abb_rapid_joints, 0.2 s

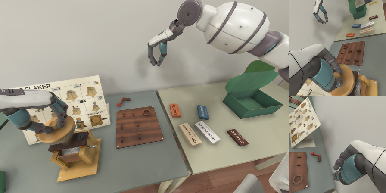R joints 111 78 -65 112 91 -70 5, 667 -386 314, 2 -2 -100, 87 50 0, 4, tips 21 46 153, 30 70 154, 6 71 155. L joints 125 63 -87 130 100 -56 -3, 540 111 261, 1 -2 -100, -34 94 -2, 14, tips 21 -38 153, 30 -70 154, 5 -76 154. Torso joints 433. Base. Head -30 41. Camera 210 -43 567, 65 -38 -66, -51 -86 0
T_ROB_R: MoveAbsJ [110.6,77.6,-65.5,112.4,90.7,-69.9,5.0], vmax, fine, tool0;
T_ROB_R: g_MoveTo 4.1;
T_ROB_R: Set_thumb [21.5,45.9,153.1];
T_ROB_R: Set_index [29.9,70.3,154.3];
T_ROB_R: Set_middle [5.9,70.5,154.5];
T_ROB_L: MoveAbsJ [124.8,63.4,-87.5,130.4,100.3,-56.5,-3.3], vmax, fine, tool0;
T_ROB_L: g_MoveTo 14.1;
T_ROB_L: Set_thumb [21.5,-38.3,152.6];
T_ROB_L: Set_index [29.9,-69.9,154.3];
T_ROB_L: Set_middle [5.4,-75.8,154.5];
Set_torso [433.3];
Set_base [0.0,0.0,0.0];
Set_head [-30.4,41.4];

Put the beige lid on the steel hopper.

T_ROB_R: g_MoveTo 4.3;
T_ROB_R: Set_thumb [21.3,45.1,153.3];
T_ROB_R: Set_index [30.0,69.5,154.3];
T_ROB_R: Set_middle [5.9,71.3,154.6];
T_ROB_L: MoveAbsJ [124.4,63.5,-87.6,130.5,99.8,-56.2,-3.3], vmax, fine, tool0;
T_ROB_L: g_MoveTo 0.0;
T_ROB_L: Set_thumb [22.4,-53.0,148.4];
T_ROB_L: Set_index [29.6,-61.3,151.3];
T_ROB_L: Set_middle [6.2,-69.4,152.0];
Set_base [0.1,-0.2,0.0];
